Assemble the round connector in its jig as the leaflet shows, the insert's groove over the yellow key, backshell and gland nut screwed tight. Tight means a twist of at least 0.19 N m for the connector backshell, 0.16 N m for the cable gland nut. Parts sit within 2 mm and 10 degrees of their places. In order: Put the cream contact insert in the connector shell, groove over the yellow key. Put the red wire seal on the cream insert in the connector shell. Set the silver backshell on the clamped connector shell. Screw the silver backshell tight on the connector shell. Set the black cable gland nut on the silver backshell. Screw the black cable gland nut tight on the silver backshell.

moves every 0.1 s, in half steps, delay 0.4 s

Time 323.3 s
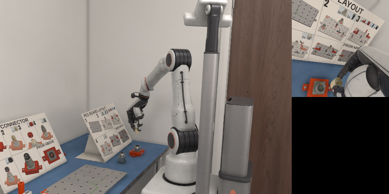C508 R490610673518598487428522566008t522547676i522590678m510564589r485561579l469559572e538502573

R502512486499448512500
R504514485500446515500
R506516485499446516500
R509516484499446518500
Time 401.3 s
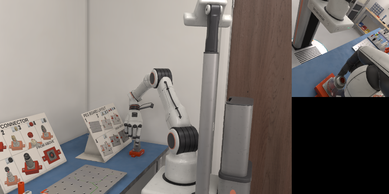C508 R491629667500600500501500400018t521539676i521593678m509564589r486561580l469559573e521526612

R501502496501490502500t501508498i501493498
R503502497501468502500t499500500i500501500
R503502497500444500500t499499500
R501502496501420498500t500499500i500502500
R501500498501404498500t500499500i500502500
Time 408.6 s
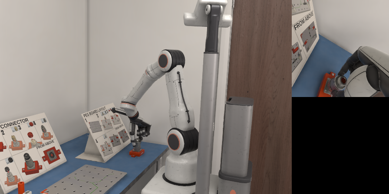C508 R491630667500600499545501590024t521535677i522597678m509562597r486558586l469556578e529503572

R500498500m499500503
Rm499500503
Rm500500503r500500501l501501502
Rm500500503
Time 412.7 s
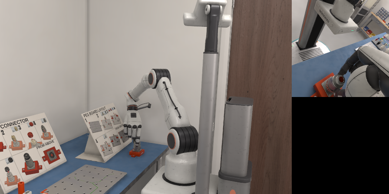C508 R489629667501600500506500400015t515542676i523592677m509564589r486561580l469560572e519527611

Rt518530491
Rt510515497i502487497
Rt499500500i501500500
Rt500499500i501501500
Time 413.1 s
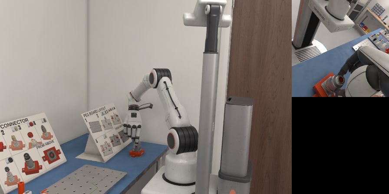C508 R489629666500600500502500400015t514542675i523591677m509564589r486561580l469560572e520526611

Rt501499500i501502500
R506498500t502499500
R504496499t502498500i500502500
R502484499t505490500i499510500m500498506r500499502l501498504
R500466500500498500500t508488500i499513500m500499508r500497509l500498504
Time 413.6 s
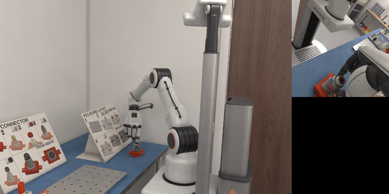C508 R490630666500600500501500400018t512539676i523593677m509564589r486561580l469560572e521526611

R494444498503494497500t507491500i499508500m500500508r500499507l501497508
R487426496508488494500t503498501i499501501m500500509r500499504l500499505
R469414491515478492500m499499507r500500503l500500504
R448408485525464486500m499499505l501500502
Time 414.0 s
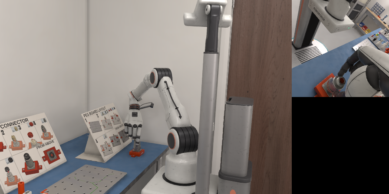C508 R491627667500600500502500400028t516532676i523601678m509563593r486560581l469558574e521525611

R432416483530456482500m500500503r500500503l501500502
R422424482535450481500r500500503l501500502
R421436486537448481500r500500503l500500502
R418438487537448481500t501501500r500499502
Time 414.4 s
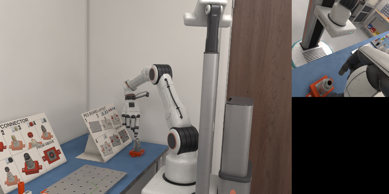C508 R486611667503600509515509402035t521527677i522605678m509562603r486558589l469557581e520521605

R418438487537448481500r500499502l501499501
R418440487534450483500l501499501
R416442489535450481500
R413446490535450481500
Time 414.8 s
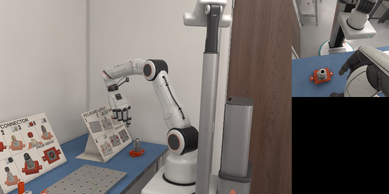C508 R467593665507591541557530424034t521528677i522605679m509562605r486558593l469556584e511514588

R410446493533448480500
R409448497531448480500
R404452500531444480500
R404458502527444477500
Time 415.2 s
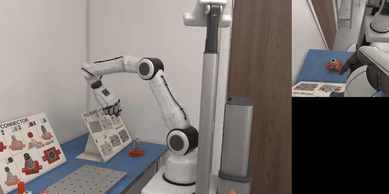C508 R450581664500578562583535456034t521528677i522605679m509562605r486557594l470555585e506513580

R401466503523448477500
R393476503518450482500
R387490503511458491500
R384506505501468502500
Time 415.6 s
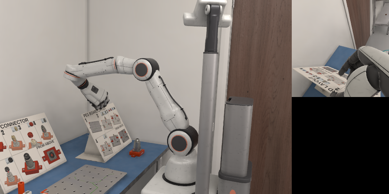C508 R428570664482564575597526501034t521528677i522605679m509562605r486557594l470555585e501513572

R389526510490480514500
R396542514481486524500
R407562519479484523500
R426582520482474513500
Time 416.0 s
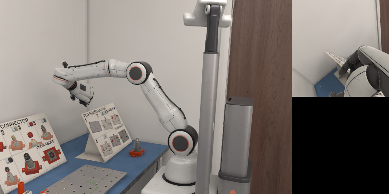C508 R399566664463560571592514537034t521528677i522605679m509562605r486557594l470555585e491520571

R448600514486464504500
R474614505491458495500
R494620498496452486500
R506616493500448479500
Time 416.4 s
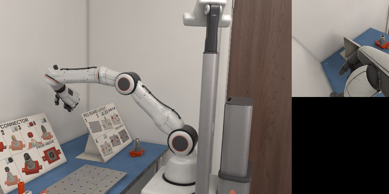C508 R379577667450563559586530542034t521528677i522605679m509562605r486557594l470555585e482530575

R513612491503446474500
R515604492506446471500
R515588492507448469500
R515574490509452469500
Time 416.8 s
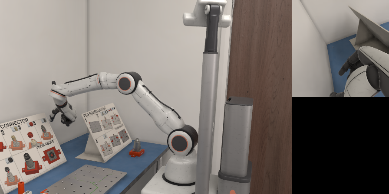C508 R372605666439571535568524569034t522528677i522605679m509562605r486557594l470555585e484529578

R517560492509460476500
R514548496508468479500
R511530497504478487500
R507512498
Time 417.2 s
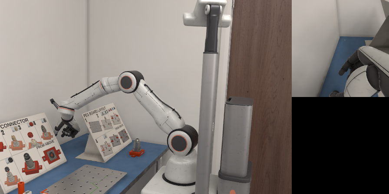C508 R375626662446583517539507592034t522528677i522605679m509562605r486557594l470555585e485528580

hold
hold
hold
hold
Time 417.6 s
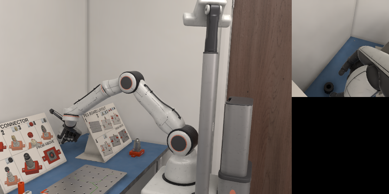C508 R377633661453587511523500597034t522528677i522605679m509562605r486557594l470555585e485529582

R491514504501496502500t500504500i500495500
R480532505502492507500t500506500i500493500
R478540504502492509500t500506500i500493500
R480532505502492509500t500505500i500493500
R484524504t500505500i500493500
R489518503t500505500i500493500
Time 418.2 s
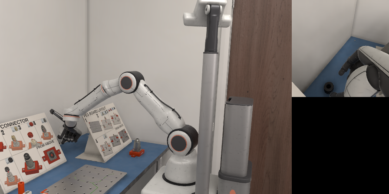C508 R376634662452587511522500598032t522529677i522604679m509562605r486557594l470555585e485529582

R494508500t500505499i500493499
Rt499505499i500492499
Rt500505499m500500499r500500499
Rt501512497i502487496m500500496r500500496l500501497
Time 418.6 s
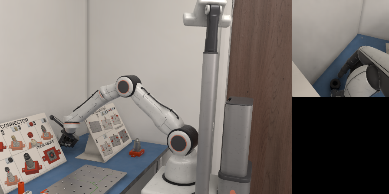C508 R370643663447584509517500599019t522537677i522593679m509562605r486557594l470555585e481535585

R502500499t502520495i503481494m500499495l501500496
Rt502521494i503480493m500500495r500500496l501501496
Rt502522494m500500495r500500496l501501496
Rm500500496r500500496
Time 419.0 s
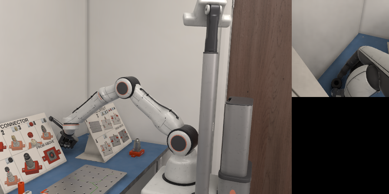C508 R370643663447584509517500599016t521539677i521589679m509562605r486557593l470555584e480536585

Rm500500496r500501496l500501497
Ri503481494m500500496r500501496l500501497
Rt501514496i502487496l500500498
Rt500505499i500496499m500500501r500499501l500499501
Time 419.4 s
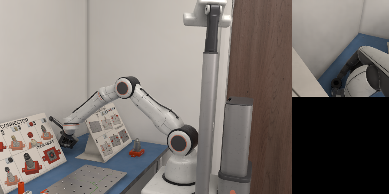C508 R370643663447584509517500599013t522540676i522588678m509562598r486557588l470557579e480536585

R500500500t500499500i500501500m500500503r500499503
Rt500499500i500501500
Rt500498500i500501500l501500501
Rt500498500i500502500
